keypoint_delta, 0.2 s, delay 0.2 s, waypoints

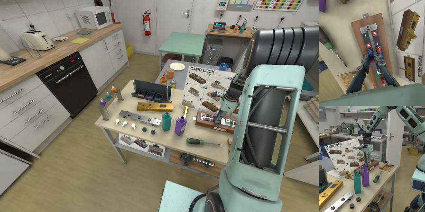R 371 608 456, -1 100 0, 31 0 95, 18. Base. Camera 682, 0 73 68, 100 0 0

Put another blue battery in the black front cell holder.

R500480491499500494501500502 B500500500
